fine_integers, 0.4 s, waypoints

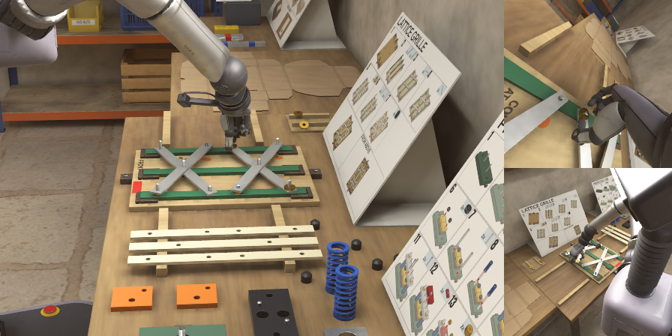R 421 -283 24, 0 0 -100, 49 87 0, 18, tips 14 18 91, 14 61 92, 6 37 62, -8 34 55. Base. Camera -46 -1701 628, 31 86 -40, 94 -33 1
42075,-28255,2402,8025,30368,-36,1827,1362,1785,9093,1391,6069,9197,557,3675,6185,-847,3402,5522,0,0,0

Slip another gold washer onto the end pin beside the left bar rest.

42876,-27653,5567,8025,30366,-34,1815,1363,1794,9093,1388,6075,9192,558,3634,6135,-846,3415,5480,-18,-10,-1
